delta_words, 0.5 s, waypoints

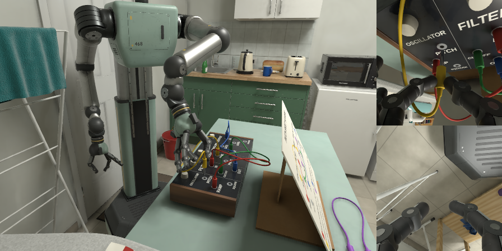R -445 653 1028, 3 99 -13, 85 5 52, 25, tips 0 -22 145, 23 102 129, 0 20 147, -23 102 129. L 48 352 626, 41 76 -50, 78 -1 62, 7, tips 0 15 145, 23 -77 145, 0 -10 147, -23 -77 145. Base. Camera 1281, 1 36 93, 100 -1 0

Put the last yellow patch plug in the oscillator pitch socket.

R right 0 open 1t500500500i500500500m500501500r500500500 L left 1 down 2 tipaway 0 close 7t500495498i500496499m500508496r500496499 B500500500
